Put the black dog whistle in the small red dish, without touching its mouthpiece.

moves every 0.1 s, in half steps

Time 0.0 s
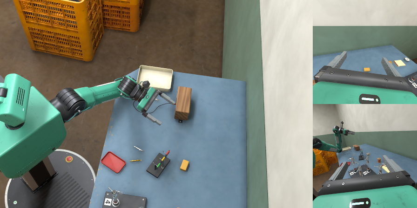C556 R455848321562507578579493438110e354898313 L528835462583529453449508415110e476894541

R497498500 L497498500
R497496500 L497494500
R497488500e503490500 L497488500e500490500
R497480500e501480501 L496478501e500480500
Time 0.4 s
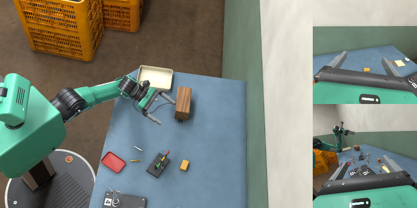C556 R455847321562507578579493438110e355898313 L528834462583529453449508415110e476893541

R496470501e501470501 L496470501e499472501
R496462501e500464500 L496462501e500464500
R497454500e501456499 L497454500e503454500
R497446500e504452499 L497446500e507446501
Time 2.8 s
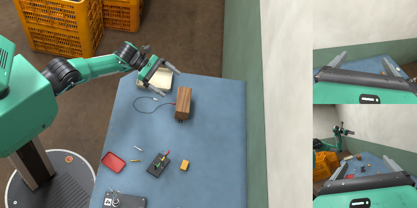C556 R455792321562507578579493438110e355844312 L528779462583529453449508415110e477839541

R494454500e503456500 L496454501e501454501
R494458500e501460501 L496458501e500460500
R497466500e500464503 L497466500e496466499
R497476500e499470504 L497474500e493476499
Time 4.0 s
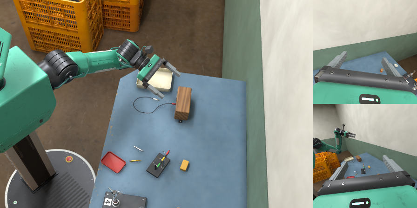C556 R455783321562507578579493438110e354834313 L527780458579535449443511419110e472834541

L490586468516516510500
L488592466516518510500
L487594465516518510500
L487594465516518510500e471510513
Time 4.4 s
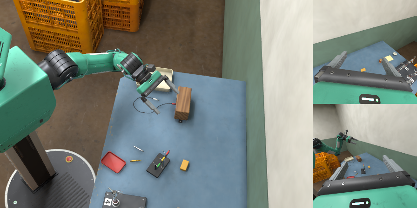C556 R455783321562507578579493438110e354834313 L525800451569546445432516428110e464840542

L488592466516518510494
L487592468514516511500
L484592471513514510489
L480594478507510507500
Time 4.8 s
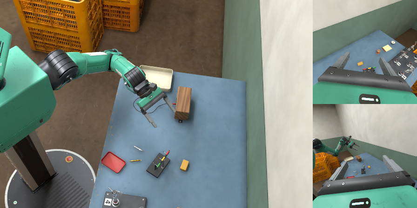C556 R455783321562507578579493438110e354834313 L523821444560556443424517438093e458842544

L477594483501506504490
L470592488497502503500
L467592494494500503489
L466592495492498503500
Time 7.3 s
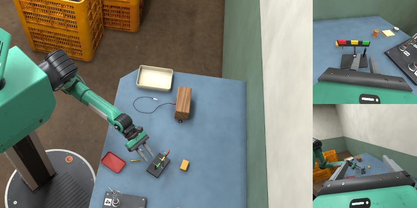C556 R455783321562507578579493438110e354833313 L509894433561549438428501431028e403868526

hold
hold
hold
L503502497500500500495
L508508491
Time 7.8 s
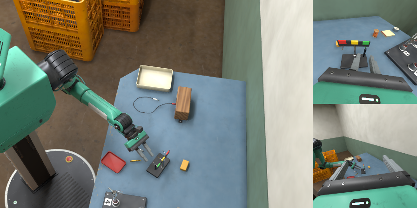C556 R455783321562507578579493438110e354833313 L509894433561549438428501431024e403868526

L515514484
L521518478
L522518477
L519518477
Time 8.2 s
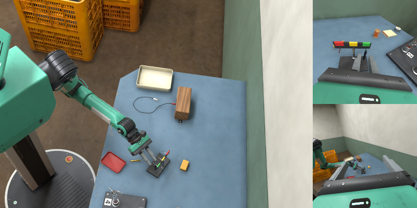C556 R455783321562507578579493438110e354833313 L514898429561549438428500431023e407870521

L517514483
L512510487500500500495
L507506493
L504502496
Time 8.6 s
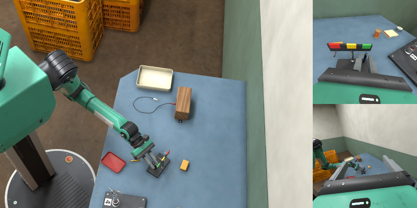C556 R455783321562507578579493438110e354833313 L517900425561549438428500431018e410872518

L501500499
hold
hold
L499498501500500500482
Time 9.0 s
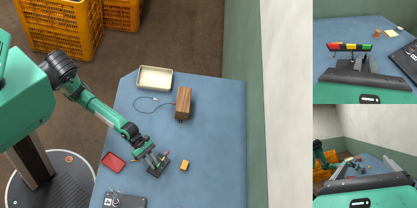C556 R455783321562507578579493438110e354833313 L517901425561549438428500431017e410872518

hold
hold
hold
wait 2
L497498503504498504500
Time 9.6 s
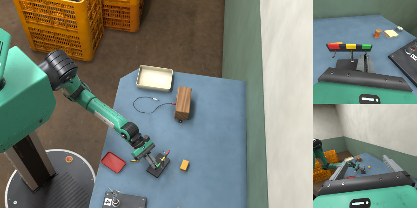C556 R455783321562507578579493438110e354833313 L517901425560550438428500431006e410872518

L496498504507498510500
L494498506510500515500
L493498507513500521500
L492498509516500524500e531504491
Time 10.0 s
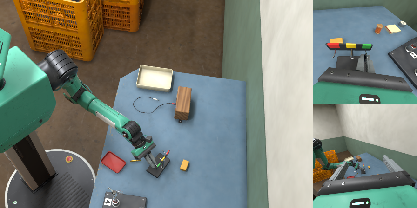C556 R455783321562507578579493438110e354833313 L516901426553562443428497430006e412873515

L490498510516500524500e535502492
L490498510516500521500e534502491
L492498509514500520500e531502491
L492496509512498517500e527502492
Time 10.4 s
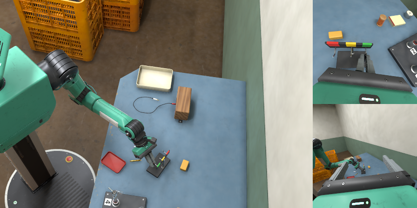C556 R455783321562507578579493438110e354833313 L514900427543575450429494430006e418873514

L492494509509498511500
L490492507507500510500
L489490509506500508500
L489490509506500508500
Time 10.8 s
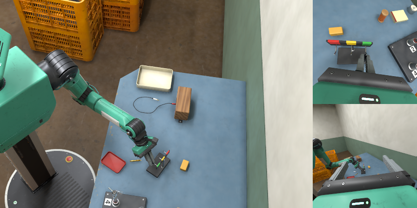C556 R455783321562507578579493438110e354834313 L512899429538580454430492429006e422873514

L489490509506500508500
L489490509506500508500
L486488509507500510500
L485484510510500515500
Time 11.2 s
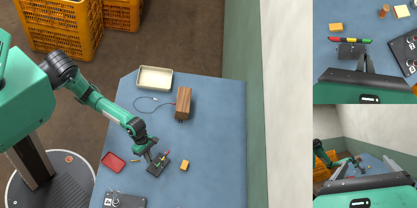C556 R455783321562507578579493438110e354833313 L509897430532585458431491429006e424873514

L485484510512500517500
L489490509507500513500
hold
hold
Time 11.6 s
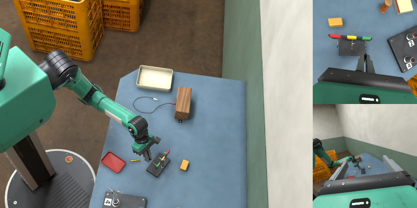C556 R455783321562507578579493438110e354833313 L508895431525589462431489428006e428873513

hold
L493496502503506497500
L487496504506514497500
L479494510511526494500
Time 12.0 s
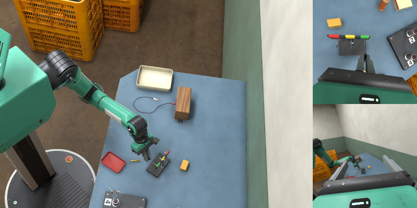C556 R455783321562507578579493438110e354833313 L506895432524590463426492433006e429872515

L469492515515536493500
L459490519520546488500e528474546
L451490519522556488500e532470550
L447492515525560488500e540466547
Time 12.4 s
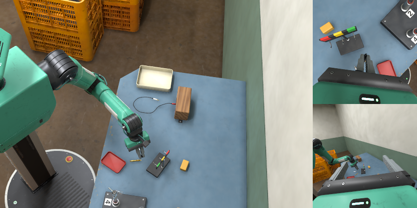C556 R455783321562507578579493438110e354834313 L498893435520593469407507463006e434867525

L448496511525560488500e547464540
L448500502527560487500e550468529
L448504497527562487500e551472516
L449508495527562487500
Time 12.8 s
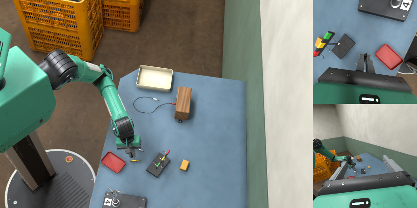C556 R455783321562507578579493438110e354833313 L487894435518596479402520510006e444860532

L449512495525560488500
R496498501 L449514498525560488500
L449516501527560487500e541486492
L451518505527560487500e535490489
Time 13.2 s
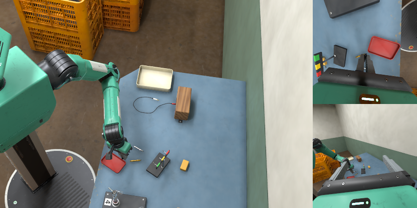C556 R455783321562507578579493438110e354834313 L477897435520597490419522554006e453855533

L451518505525560488500e537488488
L452518507525560488500e555476486
L452520507525560488500e560474478
L455520506525558488500e580464466
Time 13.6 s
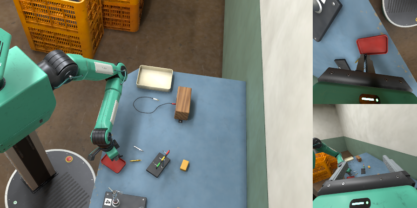C556 R455783321562507578579493438110e354834313 L467901436527596498453515587006e463851530

L456518505524554490500e601450450
L462516508520548491500e604444439
L468514508518542493500e587452433
L473510508514532494500e563466441
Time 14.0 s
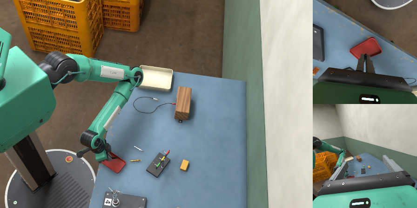C556 R455783321562507578579493438110e354834313 L460905437535594501486504599006e483841519

L482506505511520497500e540480453
L489502503506510500500e521490473
L494500500e510496487
hold
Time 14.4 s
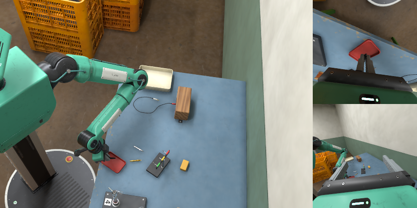C556 R455783321562507578579493438110e354834313 L458906437536593502493500600006e488838513

hold
hold
hold
hold
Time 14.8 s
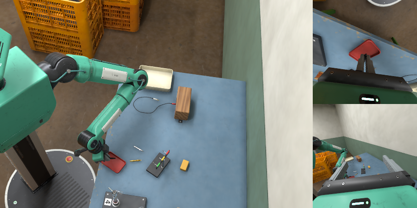C556 R455783321562507578579493438110e354834313 L458906437535593502493500600006e488838513

L497498500
hold
hold
L503506500
L508514500
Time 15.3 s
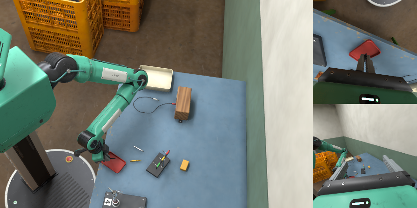C556 R455783321562507578579493438110e354834313 L458906437535593502493500600006e488838513

L516526498
L518532498e504496493
L513532498e508494489
L508526500e507494487
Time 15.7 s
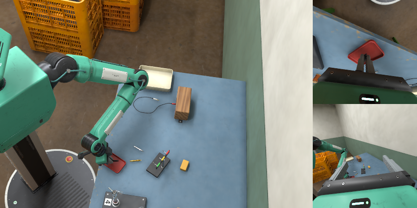C556 R455783321562507578579493438110e354834313 L462912436536593502493500600006e489837512

L503518500e505498489
L499510501e504498490
hold
hold
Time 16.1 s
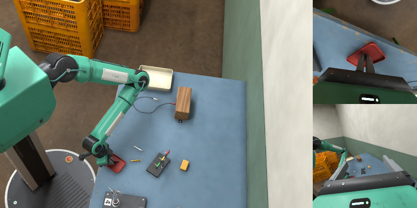C556 R455783321562507578579493438110e354833313 L462915436536593502493500600006e490837511

hold
hold
L499500501500500500514
hold
hold
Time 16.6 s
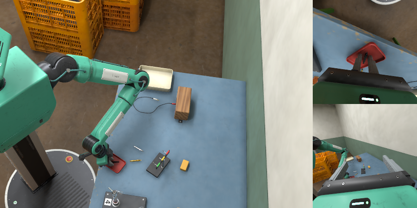C556 R455783321562507578579493438110e354834313 L462915436535593502493500600020e490837511

hold
L497492500
L494480500
L487460499501500499510
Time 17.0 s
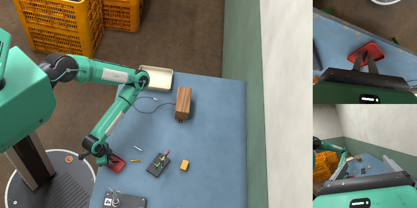C556 R455783321562507578579493438110e354834313 L462913436536593502493500600022e490836511

L480440500
L476426499
L476422499
L479432499
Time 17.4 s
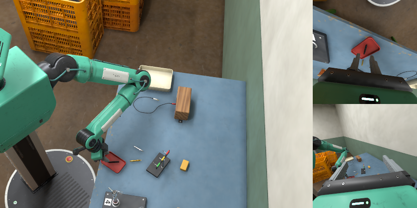C556 R455783321562507578579493438110e354834313 L457898436536593503493500600030e492835509

L486450500
L492472500500500500500
hold
hold
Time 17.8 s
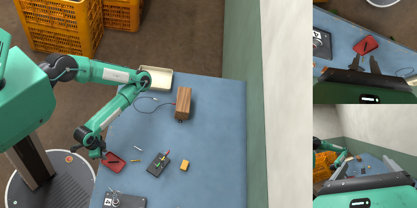C556 R455783321562507578579493438110e354834313 L456893436536593503493500600030e492835508

L499498501
hold
hold
hold
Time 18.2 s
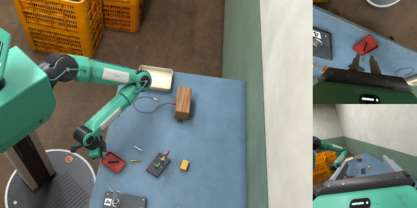C556 R455783321562507578579493438110e354834313 L456893436536593503493500600030e492835508

hold
hold
